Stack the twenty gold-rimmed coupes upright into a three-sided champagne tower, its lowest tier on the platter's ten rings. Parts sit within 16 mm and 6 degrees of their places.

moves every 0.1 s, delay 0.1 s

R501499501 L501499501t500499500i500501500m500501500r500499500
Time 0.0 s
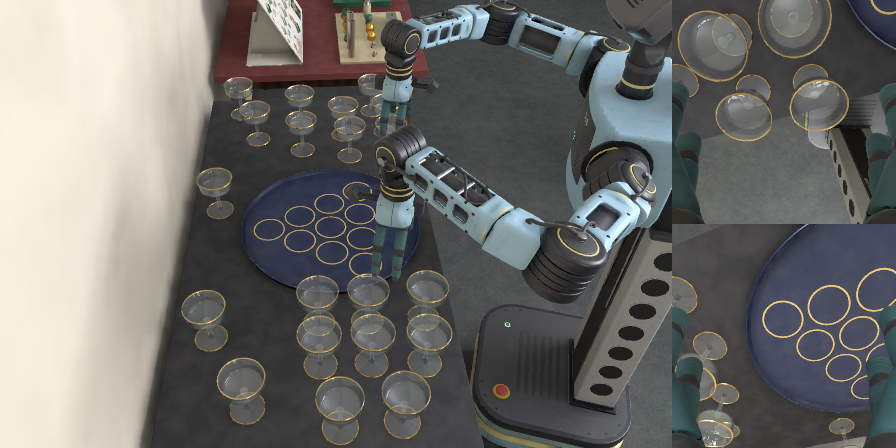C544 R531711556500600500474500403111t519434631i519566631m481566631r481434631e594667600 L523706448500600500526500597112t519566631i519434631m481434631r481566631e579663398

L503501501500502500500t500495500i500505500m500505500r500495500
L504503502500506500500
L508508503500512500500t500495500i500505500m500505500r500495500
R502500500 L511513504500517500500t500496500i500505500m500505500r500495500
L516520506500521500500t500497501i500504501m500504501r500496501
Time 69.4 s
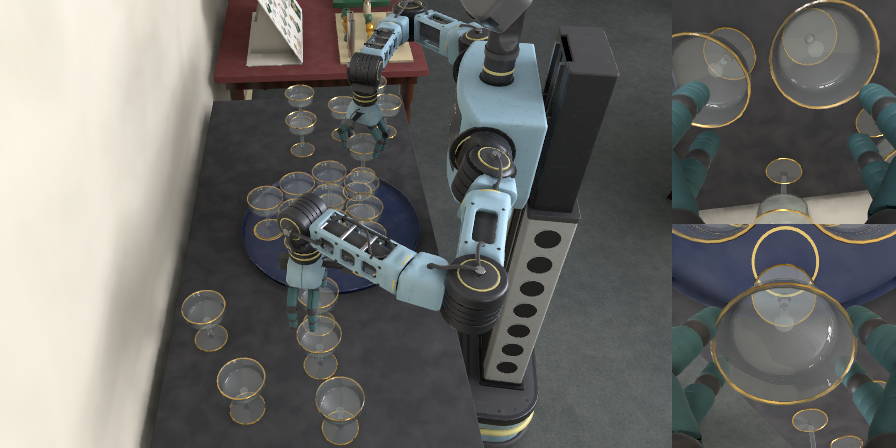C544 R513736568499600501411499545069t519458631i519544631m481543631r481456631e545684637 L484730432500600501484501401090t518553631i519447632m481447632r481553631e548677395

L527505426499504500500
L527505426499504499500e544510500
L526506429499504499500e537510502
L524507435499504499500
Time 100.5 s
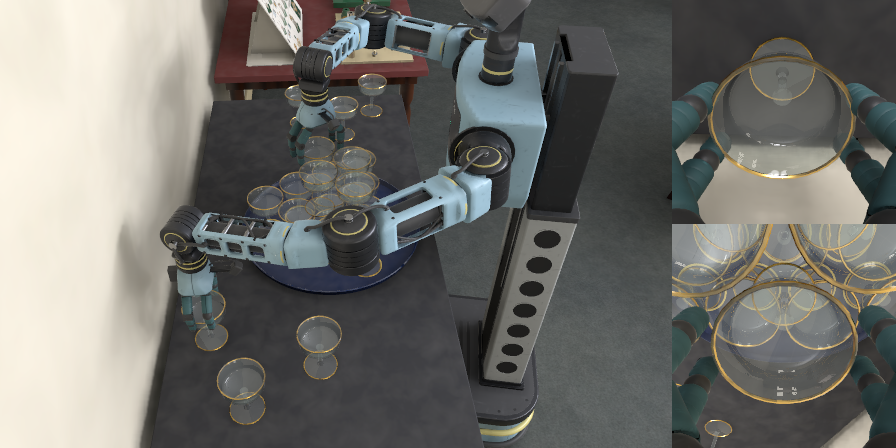C544 R484717540500600500416500446090t519447631i519553632m481553632r481447632e519673608 L428745443500600500508500400070t519542631i519456631m481456631r481542631e504682429

R502478504 L502475503i500518499m500517499r500484499
R503467509500501500500 L503465506
R506465526500503500500e511483518 L508457519t500489500m500518499r500483499
R510469545500505500500e522479534 L513454534
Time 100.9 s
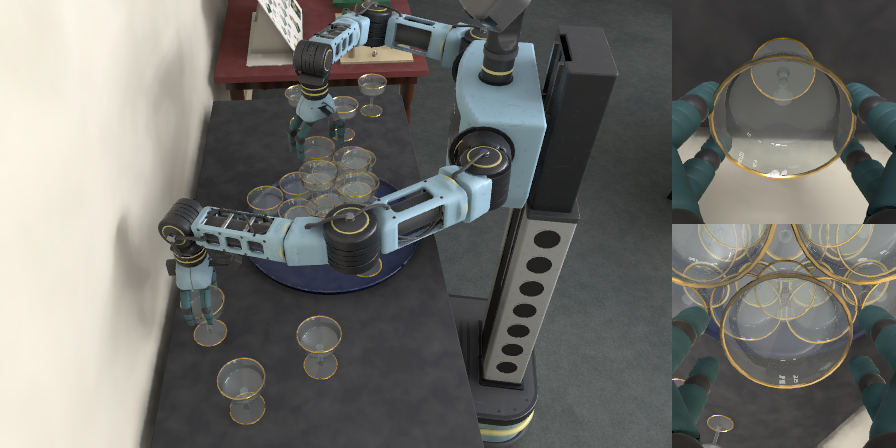C544 R484712541500600500416500446090t519447631i519553632m481553632r481447632e519671608 L428740444500600500508500400070t519542631i519456631m481456632r481542631e504680428

R513482562500508500500e532487548 L519457550
R515494572500510500500e539496553 L522461560
R515507575500512500500e543508553 L524466565500501499500
R515516575500512499500e546512549 L525470567
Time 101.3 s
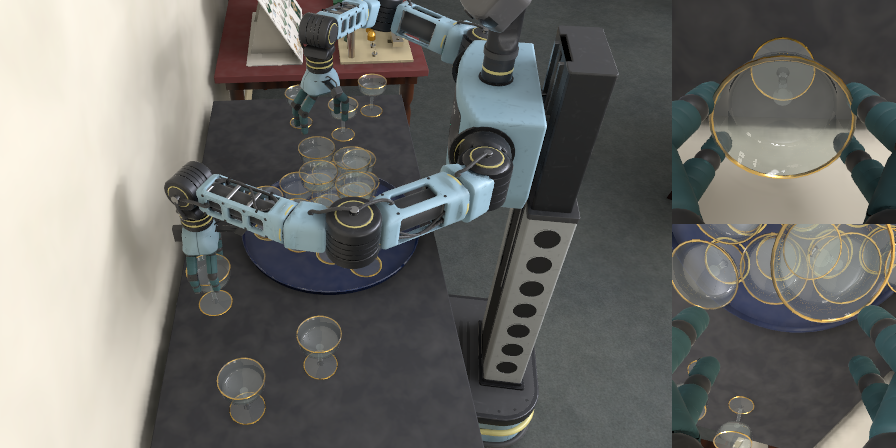C544 R487705556499600500412499452090t519447631i519553632m481553632r481447632e527667620 L433727456499600500508500400070t519542631i519456631m481456632r481542631e504676427

R515523574500512499500 L525472568
R515528573500512499500 L526474569
R514531572501513500500 L526475570e489488528
R514533571501513500500 L526477570
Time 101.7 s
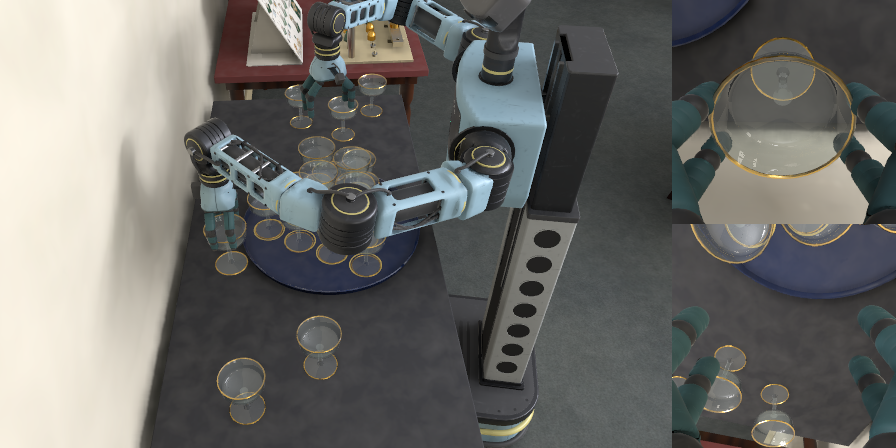C544 R491711579500600499407499463090t519447631i519553632m481553632r481447632e542671635 L440718476500600499507499400070t519542631i519456631m481456632r481542631e502673432

R514533571501512500500 L526479570
R514533570501512499500 L526480569
R514533570501512499500 L527483569
R514533569501512500500 L528485568e492491544
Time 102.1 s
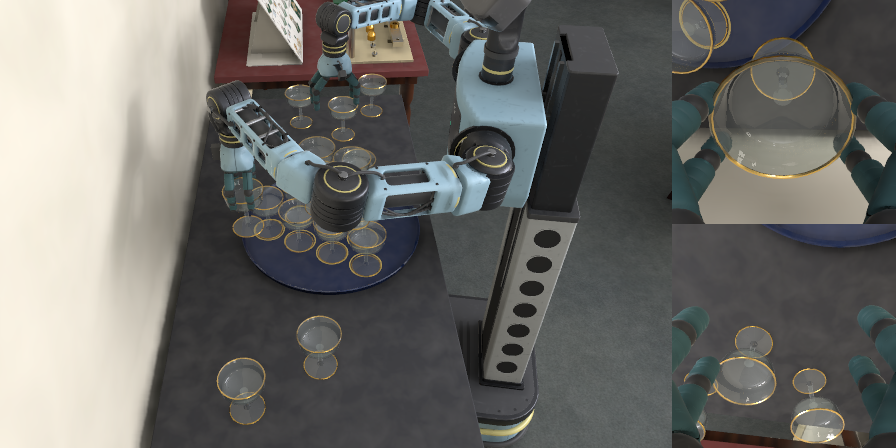C544 R495721601500600499403499476090t519447631i519553632m481553632r481447632e558676644 L447712498500600499507499400070t519542631i519456631m481456632r481542631e498669443

R513531565501512500500 L528490564e494491543
R512528559501512500500 L528494557
R510522548501510500500 L524498545
R507516535501507500500 L519500532
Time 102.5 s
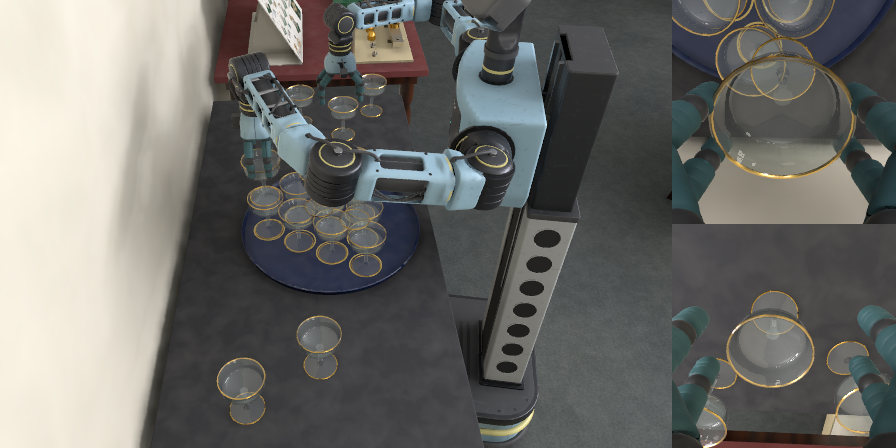C544 R498731621500600499401500488090t519447631i519553632m481553632r481447632e571678647 L455708519500600499507499400070t519542631i519456631m481456632r481542631e496666455

R505510521501504500500 L512500519
L507500509
R502501504
hold
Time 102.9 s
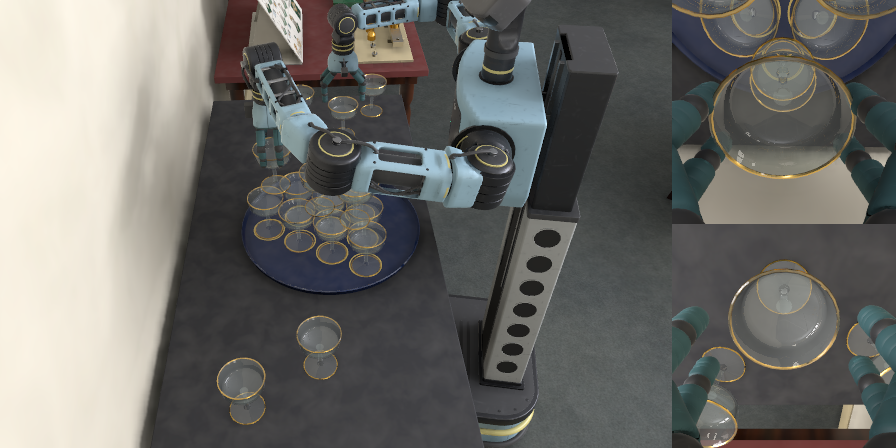C544 R500735630500600499400500494090t519447631i519553632m481553632r481447632e575678647 L460708527500600499507499400070t519542631i519456631m481456632r481542631e496666461

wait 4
R501499498 L501499498
R500499497 L501499497
L501499496
R500499497
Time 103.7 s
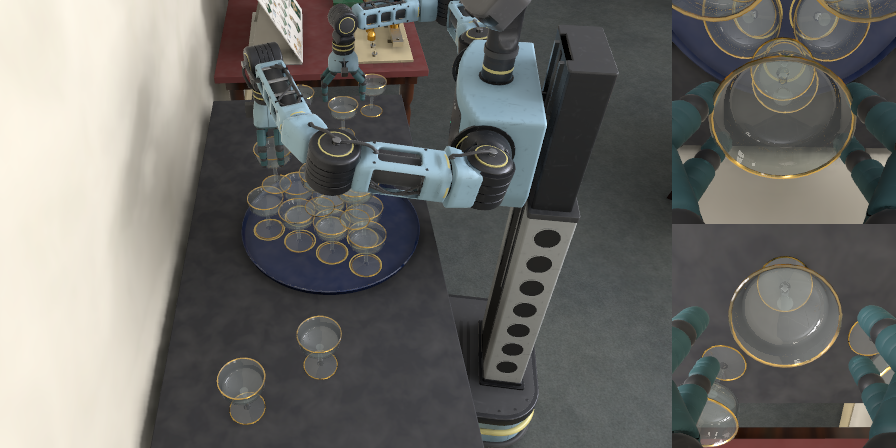C544 R500735631500600500400500495090t519447631i519553632m481553632r481447632e575678647 L460708527501600500507500400070t519542631i519456631m481456632r481542631e496666461

R501499498
hold
L501499499
hold
L501500499
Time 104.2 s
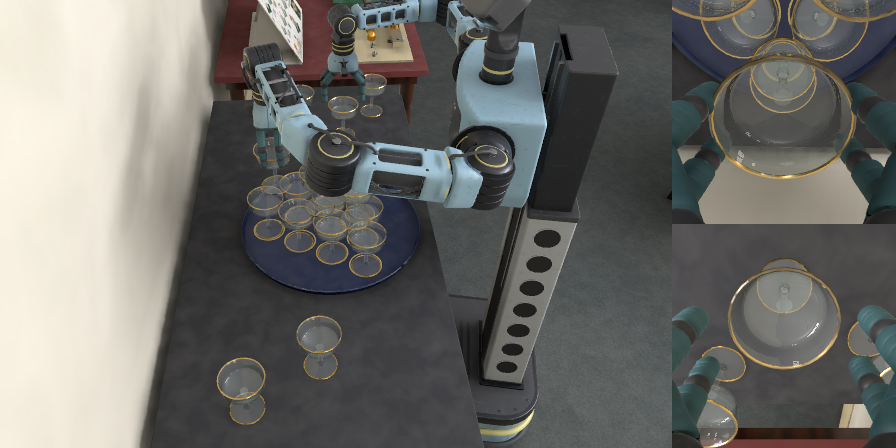C544 R500735630500600500400500495090t519447631i519553632m481553632r481447632e575678647 L460708527501600500507500400070t519542631i519456631m481456632r481542631e496666460

R501502499 L505502499
R501506499 L509504499
R501512500 L513508499
R501516499501501501500 L514512499
R501517499 L513515499
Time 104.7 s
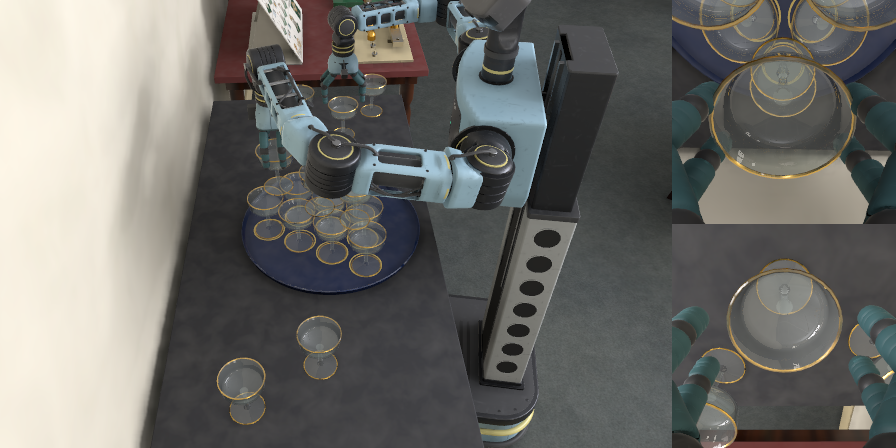C544 R500737630500600500400500495090t519447631i519553632m481553632r481447632e575678647 L462710527500600500507500400070t519542631i519456631m481456632r481542631e496667459

R501516499 L510516499
R501514499500500500500 L506514499
R501512499 L504512499
R501509499 L502509499
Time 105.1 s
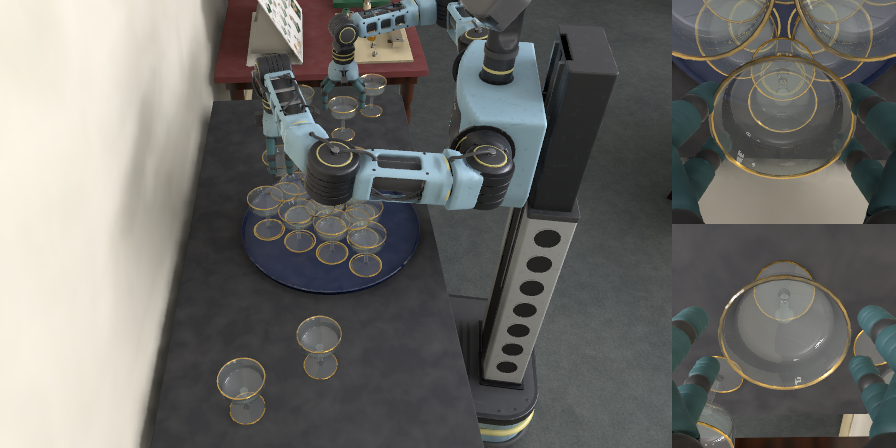C544 R500742630500600500400500495090t519447631i519553632m481553632r481447632e575679647 L465715527500600500507500400070t519542631i519456631m481456632r481542631e495670458

R501506499 L501507499
R501503499
hold
hold
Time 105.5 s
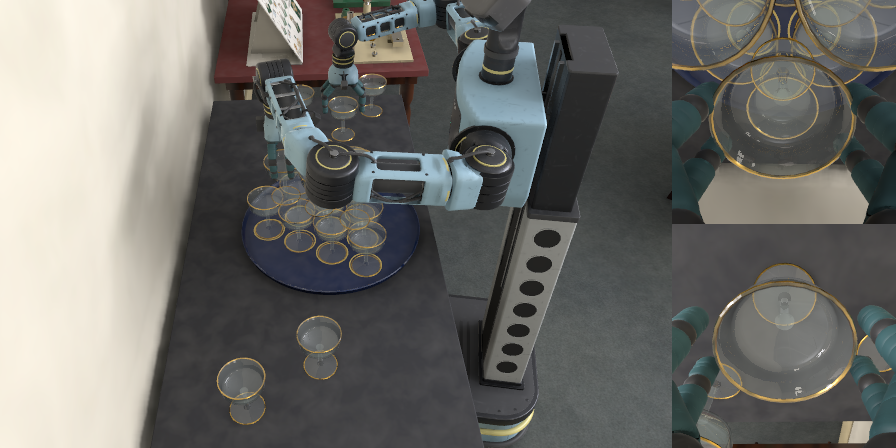C544 R500745630500600500400500495090t519447631i519553632m481553632r481447632e574680647 L465717527500600500507500400070t519542631i519456631m481456632r481542631e495671457

L501500499
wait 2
Rt500511500i500490500m500489500r500510500 Lt500495500i500509500m500509500r500491500
Lt500500499i500501500m500501500r500501500
Rt500510499i500490499m500490499r500510499 Lt500502500i500498500m500498500r500502500
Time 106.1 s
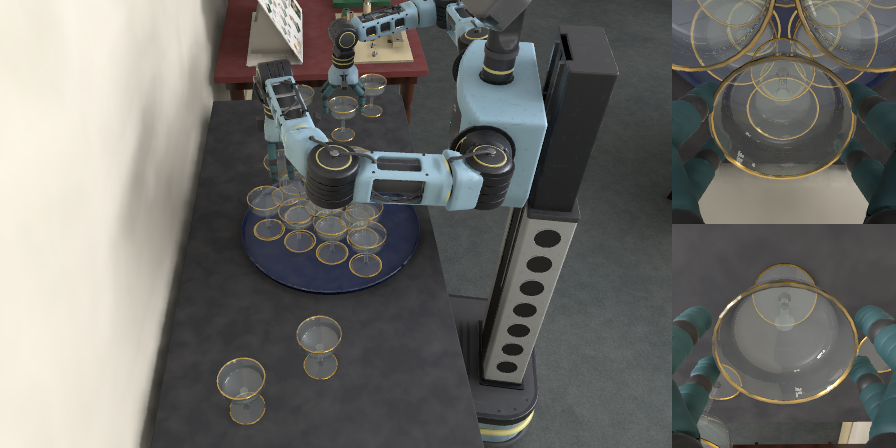C544 R500745630500600500400500495081t519452631i519549632m481549632r481450632e574680647 L465717527500600500507500400071t519543631i519456631m481456632r481543631e495671457

Ri500497499m500497499r500503499 Lt500504500i500496500m500496500r500504500
Rt500501500i500500499r500500499 Lt500510500i500490500m500490500r500509500
R501499499t500505500i500493500m500492500r500506500 Lr500509500
Rt500509500i500485500m500485500r500514500 Li500495500m500495500
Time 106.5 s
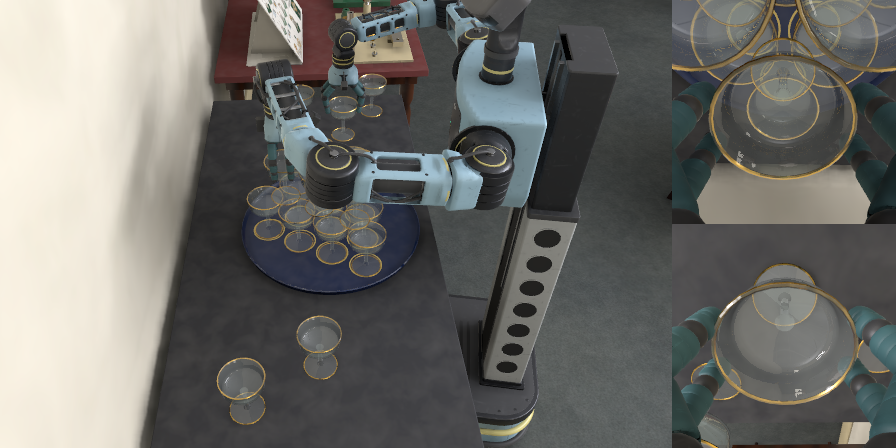C544 R500745630500600500400500495073t519456631i519546631m481545631r481455631e574680647 L465717527501600500507500400084t519550631i519449632m481450632r481549631e495671457

Rt500512500i500482500m500482500r500517500 Lt500502500
R501497499 L501497499r500501500
R501493499 L501491499
R501487499i500485499m500484499r500515499 L501481497
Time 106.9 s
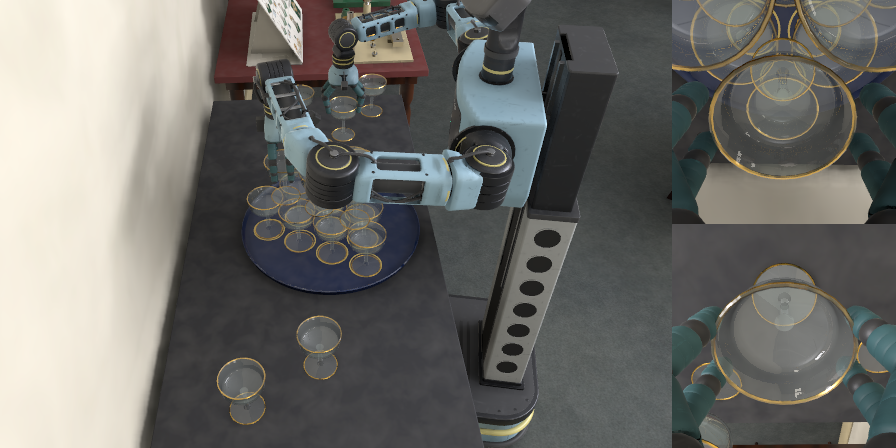C544 R500745630500600500400500495069t519458631i519544631m481543631r481457631e574680647 L465717527501600500507500400091t519554631i519446631m481447632r481553631e495671457

R501480499t499510499 L501469494
R501472496 L500465481e503484489
R502465490500501500500 L498468462500501501500e505485473
R502461481500503500500 L496478444500502501500e508491457
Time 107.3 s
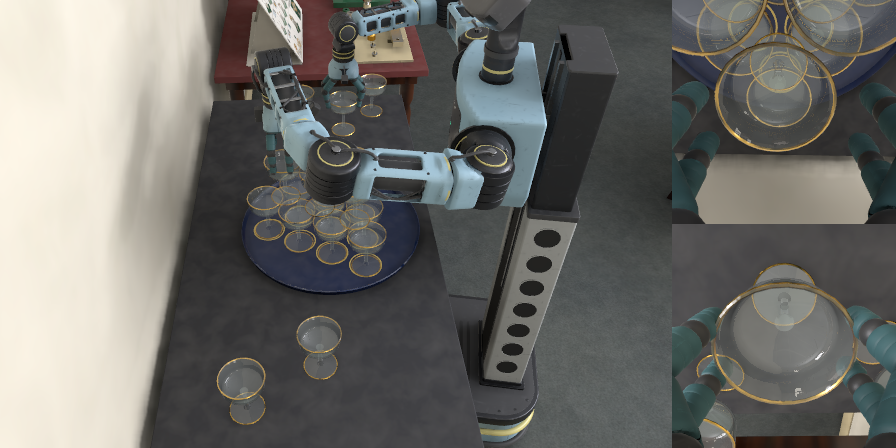C544 R500739630500600500400500495069t519458631i519544631m481543631r481457631e575679647 L465709525500600500507500400091t519554631i519446631m481447632r481553631e496668457

R503460470501506500500t500509500i500486500m500485500r500514500 L494490431500503500500e512500446
R503462461501508500500m500486500r500513500 L493500425500504500500e516506442
R504465456500509500500i500487500r500512500 L493507424500504499500e519508444
R504468452500510500500i500486499m500485499r500514499 L494511424500504500500
